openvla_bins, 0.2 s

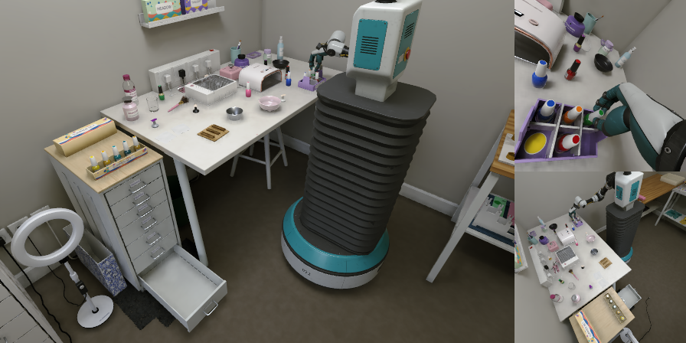R 327 -588 1774, -8 73 67, -53 -60 60, 9, tips 14 35 124, 24 60 125, 6 59 125, -10 43 56, -22 42 51. Base. Camera 1456, 1 -78 -62

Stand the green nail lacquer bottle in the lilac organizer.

128 130 130 128 128 128 0 128 128 128 128 128 128 128 128 128 128 128 128 128 128 128 128 128 128
